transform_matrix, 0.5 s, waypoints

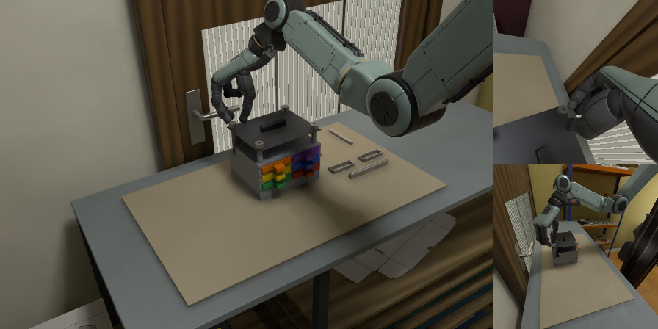R 689 248 161, -2 -2 -100, 59 80 -3, 16, tips 20 38 149, 31 73 150, 8 74 150, -13 48 79. Base. Camera -287 491 654, 82 -22 -53, -29 -95 -6
matrix: -0.805 0.593 -0.017 0.689 0.593 0.805 -0.020 0.248 0.001 -0.026 -1.000 0.161; gripper: 0.016; thumb: 0.020 0.038 0.149; index: 0.031 0.073 0.150; middle: 0.008 0.074 0.150; ring: -0.013 0.048 0.079
base: 0.000 0.000 0.000

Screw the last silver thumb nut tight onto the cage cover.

matrix: -0.805 0.593 -0.015 0.666 0.593 0.805 -0.022 0.275 -0.001 -0.027 -1.000 0.161; index: 0.031 0.074 0.150
